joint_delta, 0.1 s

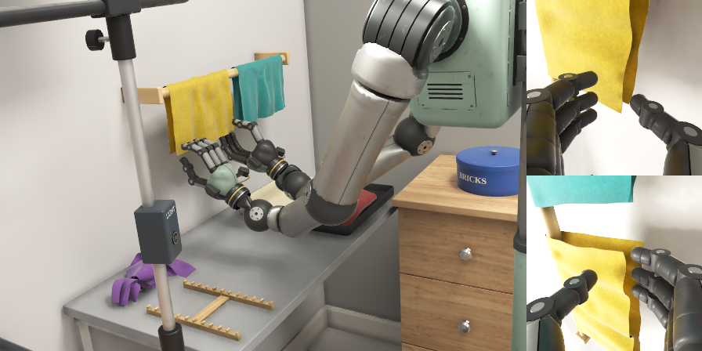R joints 26 7 -58 55 69 24 -139, 698 -115 1033, 82 0 58, 58 2 -82, 36, tips 0 -27 145, 23 26 146, 0 26 147, -23 26 147. L joints 25 -1 -53 49 68 31 36, 694 74 1024, 82 1 58, 58 1 -82, 33, tips 0 26 144, 23 -26 147, 0 -25 146, -23 -26 147. Torso joints 802. Base. Camera -245 1092 1393, 55 -78 -31, -83 -55 -9

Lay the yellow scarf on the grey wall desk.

R503510494521495486489501t500500500i500500500m500500499r500500499 L501513490528495481486503t500502500i500500500m500499500r500500500 B500500500
